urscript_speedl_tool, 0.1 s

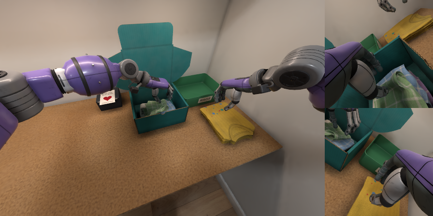R 241 300 316, -1 100 1, -35 -1 94, 32, tips 15 23 124, 21 70 125, 4 70 125, -13 71 121. L 10 358 408, 20 98 7, -93 21 -30, 35, tips 15 -22 124, 21 -72 125, 4 -72 125, -13 -73 121. Base. Head 0 46. Camera 463, 0 72 70, 100 0 0

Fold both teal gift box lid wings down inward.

speedl(in_tool([0.000, 0.000, 0.000, 0.00, 0.00, 0.00]), a=5) # right
rq_move(170) # right
set_thumb([0.000, 0.000, 0.000]) # right
set_index([0.000, 0.000, 0.000]) # right
set_middle([0.000, 0.000, 0.000]) # right
set_ring([0.000, 0.000, 0.000]) # right
speedl(in_tool([0.033, 0.027, -0.124, -0.02, 0.07, -0.02]), a=5) # left
rq_move(161) # left
set_thumb([0.000, 0.000, 0.000]) # left
set_index([0.000, 0.000, 0.000]) # left
set_middle([0.000, 0.000, 0.000]) # left
set_ring([0.000, 0.000, 0.000]) # left
set_base([0.000, 0.000, 0.00])
set_head([0.00, 0.00])
